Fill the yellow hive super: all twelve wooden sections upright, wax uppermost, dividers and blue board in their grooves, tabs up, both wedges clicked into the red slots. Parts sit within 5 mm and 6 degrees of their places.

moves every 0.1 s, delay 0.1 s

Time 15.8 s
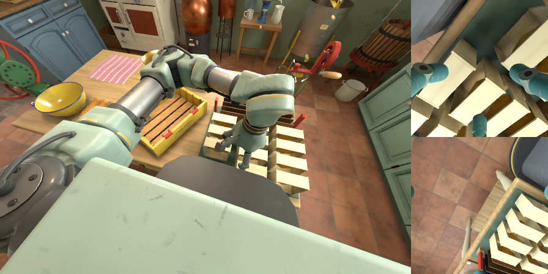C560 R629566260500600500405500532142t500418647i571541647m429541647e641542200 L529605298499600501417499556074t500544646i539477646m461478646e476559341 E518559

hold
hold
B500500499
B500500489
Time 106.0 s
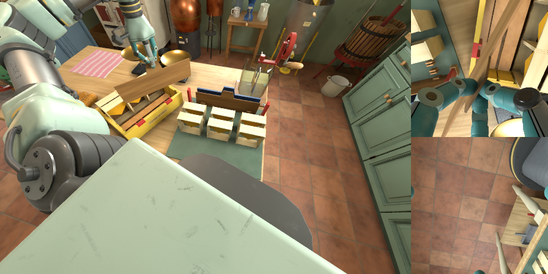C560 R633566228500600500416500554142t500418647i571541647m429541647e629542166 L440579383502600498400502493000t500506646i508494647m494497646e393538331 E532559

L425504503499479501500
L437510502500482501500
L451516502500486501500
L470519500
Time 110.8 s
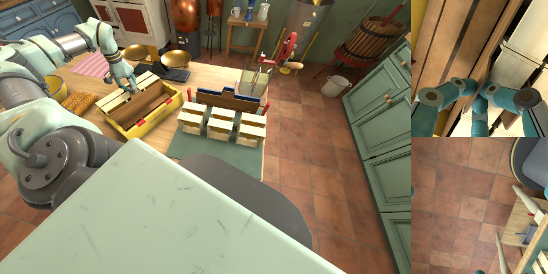C560 R633566228500600500416500554142t500418647i571541647m429541647e630542167 L411616386504600496405503470001t500507647i509494648m493497646e385549323 E532559

hold
Lt500492496i489507494m509505495
Lt500499500i499500500m501500500
Lt500502500i501499500m499499500
Lt500503500i502499500m498499500
Lt500504499i503499499m497498499
Lt500508500i506497499m493496500
Lt500516500i513493499m485491500
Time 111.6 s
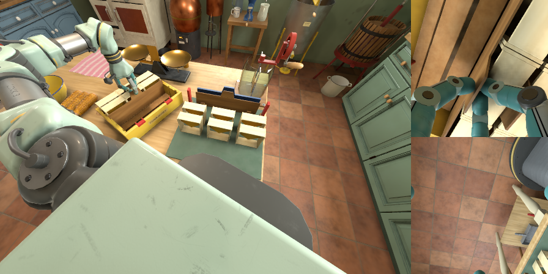C560 R633566228500600500416500554142t500418647i571541647m429541647e630542166 L411617386504600496405503470009t500512646i512492647m490495646e385549322 E532559

Lt500522500i518490499m480488500
Lt500525500i522488500m477486501
Lt500520500i518491500m482489501
Lt500512500
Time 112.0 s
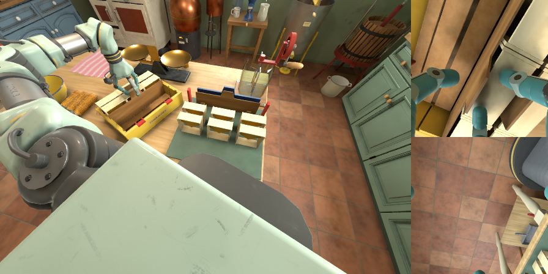C560 R633566228500600500416500554142t500418647i571541647m429541647e630542167 L411616386504600496405503470063t500540647i534480647m466481647e385549322 E532559

hold
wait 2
L500498499m499499500
L500497499
L500493499
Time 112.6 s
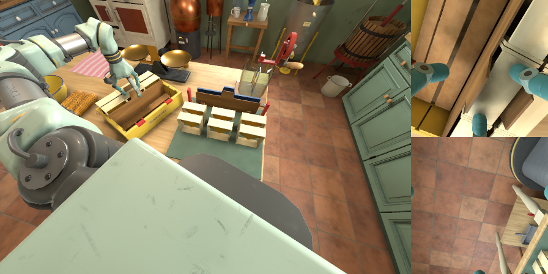C560 R633566228500600500416500554142t500418647i571541647m429541647e630542167 L411616386504600496405503470073t500545647i539478646m462478647e385549322 E532559

L500487499
L506480496500503500500
L517474490500507500500
L531475483501514500500
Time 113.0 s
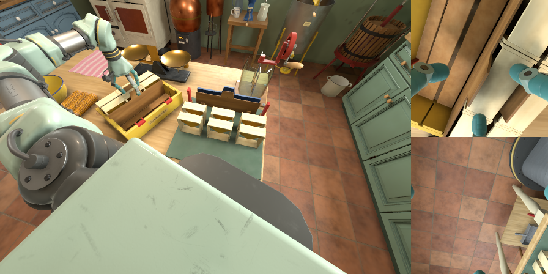C560 R633566228500600500416500554142t500418647i571541647m429541647e630542166 L412612385504600496404503472074t500545647i539478646m461478647e384549322 E532559

L544481477501519501500
L553489473501523501500
L558494471501525501500
L559497469501526500500
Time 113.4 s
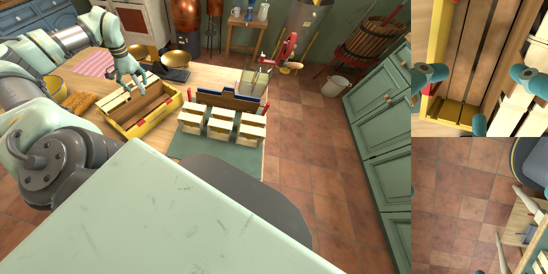C560 R633566228500600500416500554142t500418647i571541647m429541647e630542167 L427608379502600497400502492074t500545647i539478646m461478647e385548323 E532559

L560498469501526500500
L560499469501526500500
L560499469501526500500
L560499469501526500500e523490523
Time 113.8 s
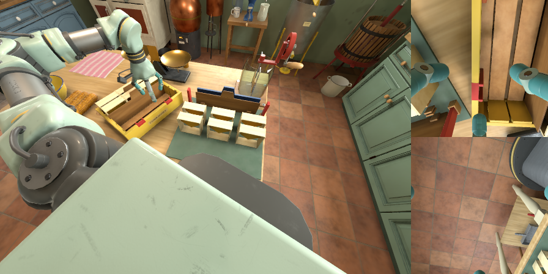C560 R633566228500600500416500554142t500418647i571541647m429541647e629542167 L445607370501600498402501520074t500545647i539478646m461478647e389547327 E532559

L559499468501526499500
L559499468501526499500
L559499469501526500500
L559500469501526500500
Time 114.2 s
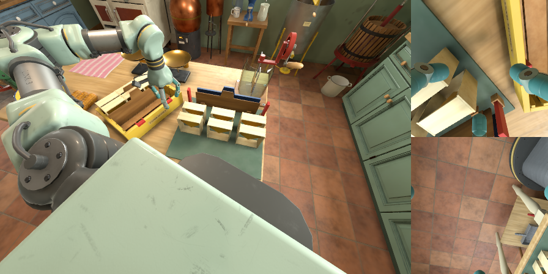C560 R633566228500600500416500554142t500418647i571541647m429541647e629542167 L463607361500600499411501545074t500545647i539478646m461478647e397544335 E532559

L559502469501526500500
L552506472501523500500
L541511478501518500500e536496523
L527512485500512499500
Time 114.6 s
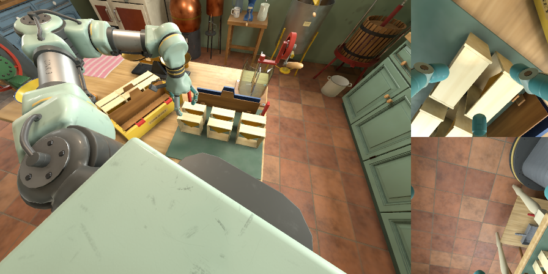C560 R633566228500600500416500554142t500418647i571541647m429541647e629542166 L479609352499600500425499566074t500545647i539478646m461478647e410542344 E532559

hold
L505504496500503499500
hold
hold
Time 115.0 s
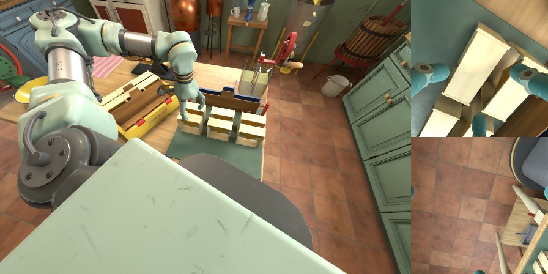C560 R633566228500600500416500554142t500418647i571541647m429541647e629542166 L483611350500600500429500570074t500545647i539478646m461478647e413541346 E532559

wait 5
L498499500
hold
hold
hold
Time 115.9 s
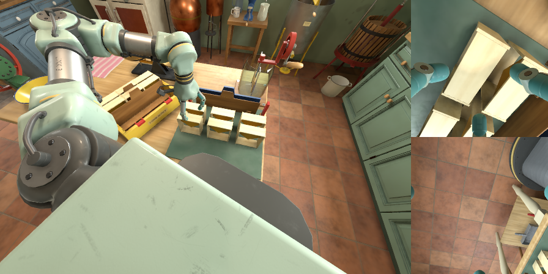C560 R633566228500600500416500554142t500418647i571541647m429541647e629542166 L482611351500600500429500570074t500545647i539478646m461478647e413542346 E532559

hold
L499505499
L500511499
L500517499
L500520499
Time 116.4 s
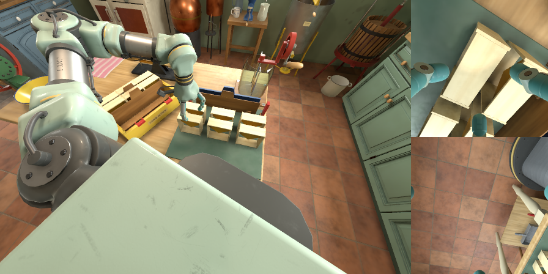C560 R633566228500600500416500554142t500418647i571541647m429541647e629542167 L483614351500600500429500570074t500545647i539478646m461478647e413543346 E532559

L499519500
L499517499
L499512499
hold
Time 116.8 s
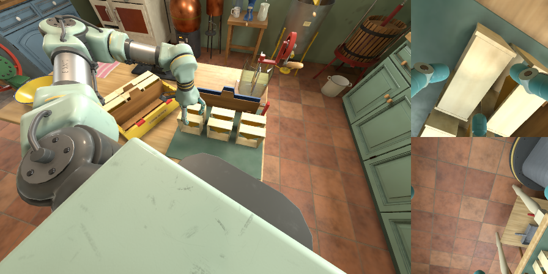C560 R633566228500600500416500554142t500418647i571541647m429541647e629542166 L483620350500600500429500570074t500545647i539478646m461478647e414545347 E532559

L499502500500500500500
hold
hold
L499499499
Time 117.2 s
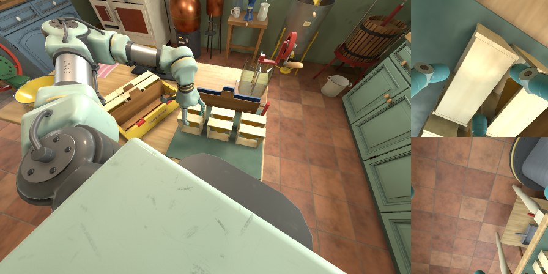C560 R633566228500600500416500554142t500418647i571541647m429541647e629542166 L483620351500600500429500570074t500545647i539478646m461478647e414546347 E532559

Lt500496500i496502500m504502500
Lt500488500i490506500m510506500
Lt500497499i496502499m504503499
Lt500498500i498501500m502501500
Lt500499500i499500500m502501500
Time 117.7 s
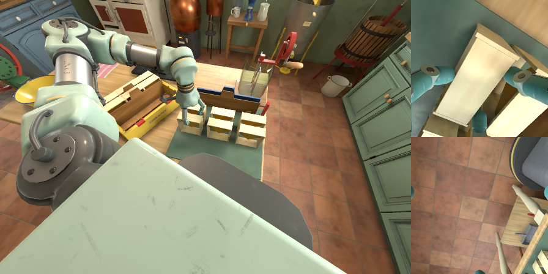C560 R633566228500600500416500554142t500418647i571541647m429541647e629542166 L483620350500600500429500570060t500538646i533481646m467481647e414546347 E532559

Lt500495500i496502500m505503499
hold
Li496502499
L499497499t500497499i495503499
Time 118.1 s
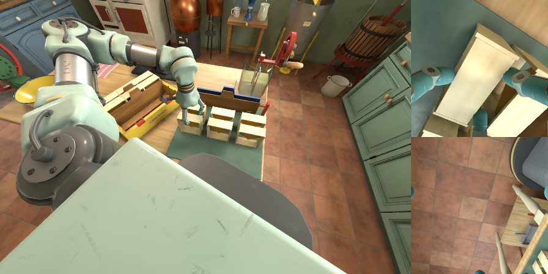C560 R633566228500600500416500554142t500418647i571541647m429541647e629542166 L483620350500600500429500570055t500535647i533481647m470484646e414546347 E532559

L498487498m502500500
L495474497500499500500
L488458497500496500500i496503499m503499500
L479446497500493500500
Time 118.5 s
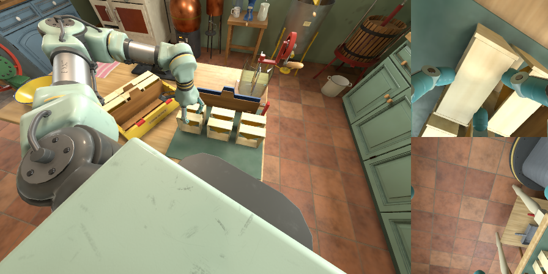C560 R633566228500600500416500554142t500418647i571541647m429541647e629542166 L482615350500600500428500569055t500534646i532481646m470484646e412544346 E532559

L467443498500488500500
L455446500500483500500
L446457503500479500500
L441467505500477500500
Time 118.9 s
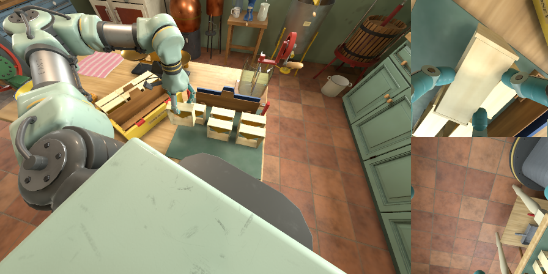C560 R633566228500600500416500554142t500418647i571541647m429541647e629542167 L470599350500600500419500558055t500534646i533481646m470483646e401540338 E532559

L438477507499476500500i496502499m502501499
L437484509499475500500
L437489509499475501500
L437491509500475501500
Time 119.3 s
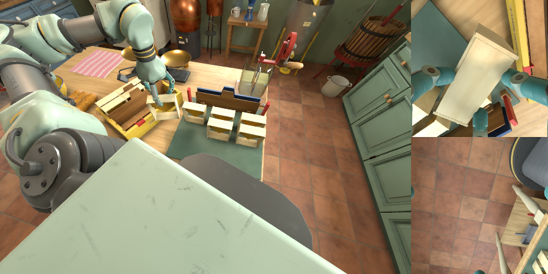C560 R633566228500600500416500554142t500418647i571541647m429541647e629542167 L452593353501600500407501536054t500534646i533481646m470484646e388544326 E532559

L437493509500475501500
L437493509500474501500
L437493510500474501500
L437493509500475501500i496503499m502499500e482517469
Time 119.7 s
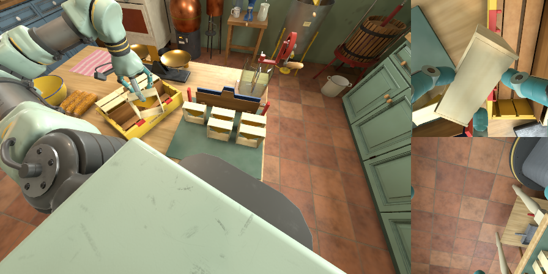C560 R633566228500600500416500554142t500418647i571541647m429541647e630542167 L433591356500600500400500510054t500534646i533481646m470484646e379550315 E532559

L437493509500475501500e484514472
L438494509500475500500e485507473
L438494509500475500500e487499475
L440494509500476501500e489493479
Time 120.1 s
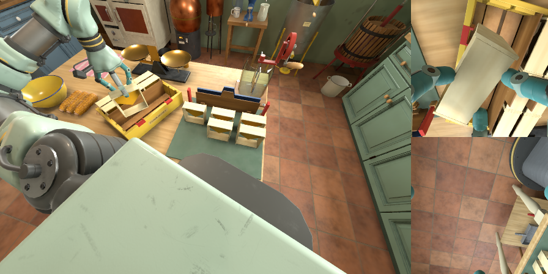C560 R633566228500600500416500554142t500418647i571541647m429541647e630542167 L415590359501600499401501484054t500534646i533481646m470484646e375553306 E532559

L449494507500480501500e491490483
L460495505500484501500e494490488
L476497503e496493492
L487499501
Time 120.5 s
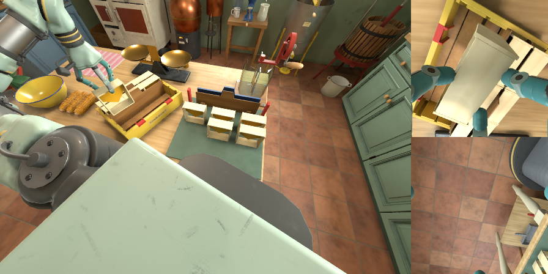C560 R633566228500600500416500554142t500418647i571541647m429541647e630542167 L401589362500600499406500465054t500534646i533481646m470484646e372551302 E532559

L495500500
L499500499501499501500
hold
L500499499
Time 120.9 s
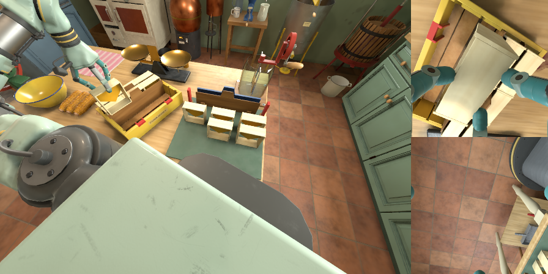C560 R633566228500600500416500554142t500418647i571541647m429541647e630542167 L400589362500600500407500464054t500534646i533481646m470484646e372550301 E532559

L500499499500500500500
hold
Lm503499500
hold
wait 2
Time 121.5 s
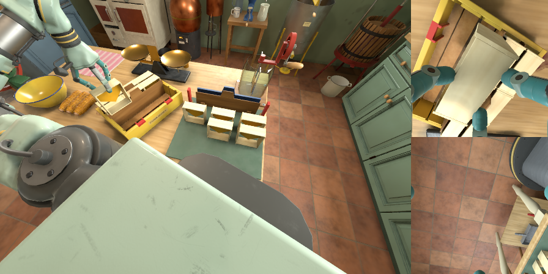C560 R633566228500600500416500554142t500418647i571541647m429541647e630542167 L400589362500600500407500464054t500534646i533481646m471483646e372550301 E532559

Lm502501499
L500498498
hold
hold
hold
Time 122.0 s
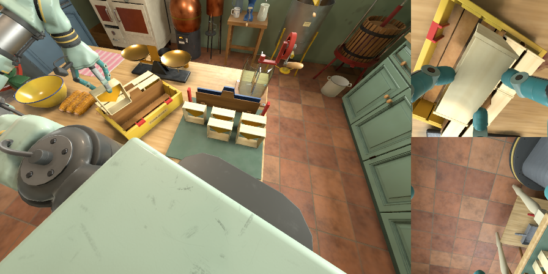C560 R633566228500600500416500554142t500418647i571541647m429541647e630542167 L400589362500600500407500464054t500534646i533481646m471484646e372550301 E532559

L499506499500501499500
L498514499
L498528499
L499540499
L501549498502500501500m502499500
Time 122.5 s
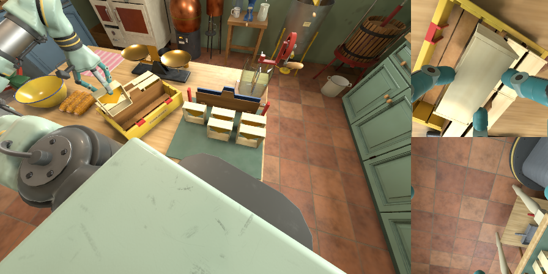C560 R633566228500600500416500554142t500418647i571541647m429541647e630542167 L400594362500600499407500464054t500534646i533481646m471484646e371552300 E532559

L503553496503500502500e498517491
L504550495504500503500
L504544494504500504500
L500534495504500504500
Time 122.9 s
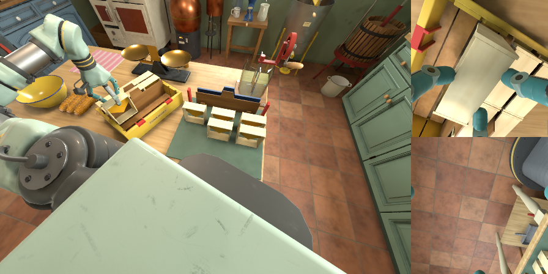C560 R633566228500600500416500554142t500418647i571541647m429541647e630542167 L400610361498600502407499464054t500534646i533481646m471484646e371557297 E532559

L497525497
L496516498502500502500
L497510499
L498506499501500501500
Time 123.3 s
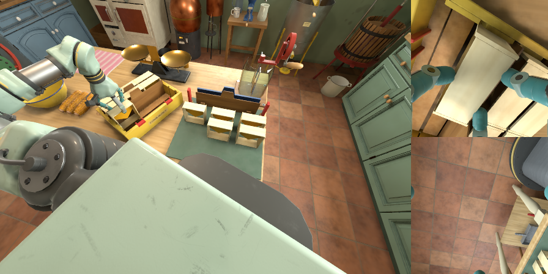C560 R633566228500600500416500554142t500418647i571541647m429541647e630542167 L400618361495600504407497464054t500534646i533481646m471484646e370558296 E532559

L500503499
L500502499
hold
hold
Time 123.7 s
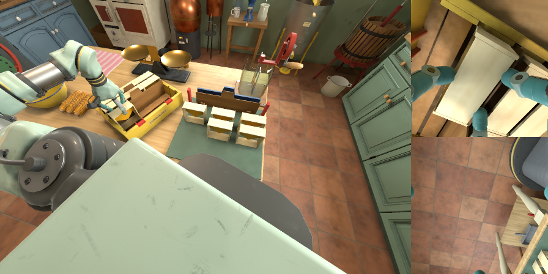C560 R633566228500600500416500554142t500418647i571541647m429541647e630542167 L400620361494600505407496464054t500534646i533481646m471484646e370558296 E532559

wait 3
Lt500499500i498501500m501499500
Lt500499500i500500501m501500500
Lt500502500i501499500m499499500
Lt500503500i502499500m497498500
Lt500505500i503498499m496498500
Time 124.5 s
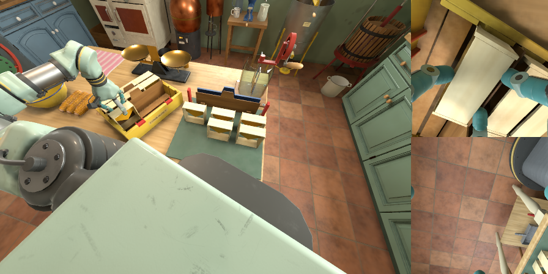C560 R633566228500600500416500554142t500418647i571541647m429541647e630542167 L400620361494600505407496464056t500535646i534481647m470484646e370558296 E532559

Lt500508500i506496499m492495500
Lt500507500i504498500
hold
Lt500503500m497498500
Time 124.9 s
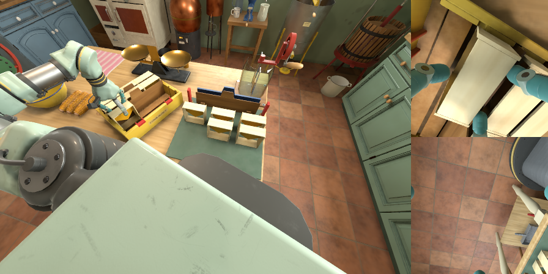C560 R633566228500600500416500554142t500418647i571541647m429541647e630542167 L400620361494600505407496464071t500543646i539478646m463479646e370558296 E532559

hold
L499498499
Lt500500501
L499497499
L499496500
L498494500
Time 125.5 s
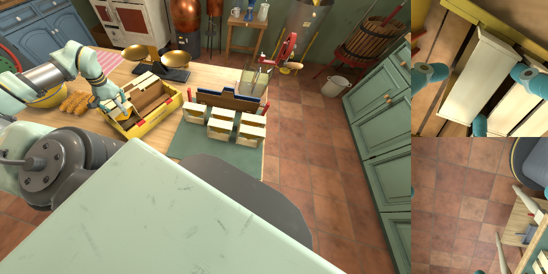C560 R633566228500600500416500554142t500418647i571541647m429541647e630542167 L399620361494600505407496464074t500545647i539478647m461478646e370558295 E532559

L498493500
L498489500
L499485500
L509484498500503500500
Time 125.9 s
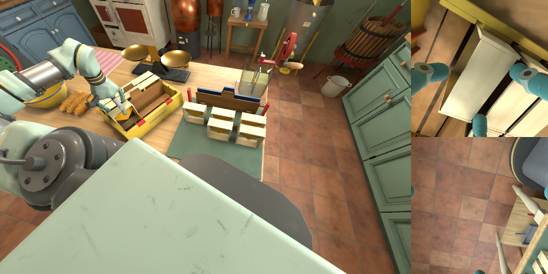C560 R633566228500600500416500554142t500418647i571541647m429541647e630542167 L399618361494600505407496464074t500544647i539478647m461478646e370557295 E532559

L527488495499508500500
L546492491499513500500e507497519
L562495489499517499500e510496526
L570496488499519499500e514495533
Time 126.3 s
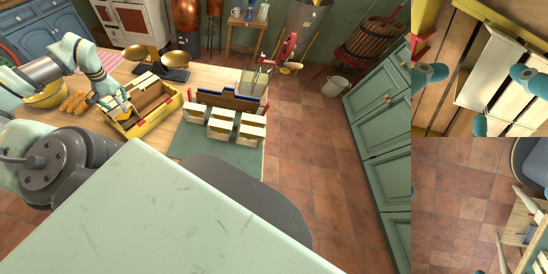C560 R633566228500600500416500554142t500418647i571541647m429541647e630542167 L407614360494600505404496472074t500545647i539478647m461478646e372556300 E532559

L574497487498521499500
L576497486498521499500
L576497486498521499500
L576497485498521499500
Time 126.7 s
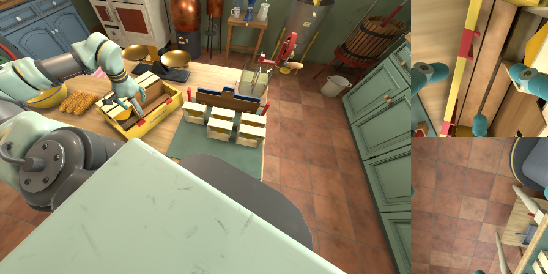C560 R633566228500600500416500554142t500418647i571541647m429541647e630542167 L429613357496600505400496493074t500545647i539478647m461478646e378552312 E532559

L576497486499522499500
L576497485498522499500
L576497486498522499500
L576497486498521499500e558480555
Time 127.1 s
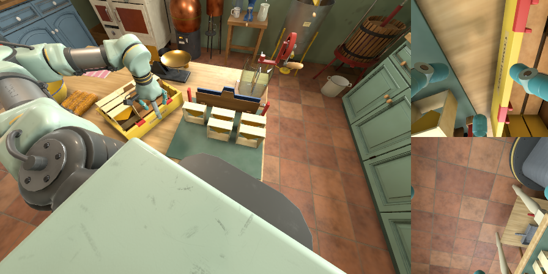C560 R633566228500600500416500554142t500418647i571541647m429541647e629542167 L452613353497600504401496515074t500545647i539478647m461478646e390546329 E532559

L576497486498521499500e564481553
L576498486499521499500e568481549
L575498486499521499500
L575498486498521499500
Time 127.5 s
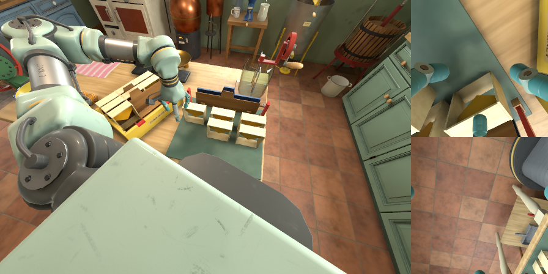C560 R633566228500600500416500554142t500418647i571541647m429541647e629542166 L478612348498600503408497539074t500545647i539478647m461478646e410541344 E532559

L576497486498521499500
L576497486498521498500
L575497486498521498500
L567497488499519498500
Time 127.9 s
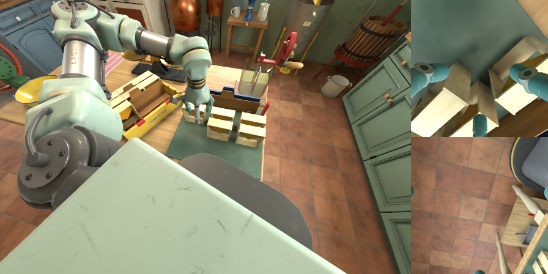C560 R633566228500600500416500554142t500418647i571541647m429541647e629542166 L498612345499600501417498556074t500545647i539478647m461478646e433538354 E532559

L555498490499516499500
L539498493499512499500
L522498495
hold
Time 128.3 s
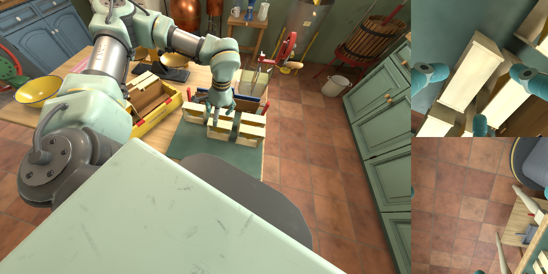C560 R632566228500600500416500554142t500418647i571541647m429541647e629542166 L515611342499600500428500569074t500545647i539478647m461478646e448538356 E532559

hold
hold
hold
hold
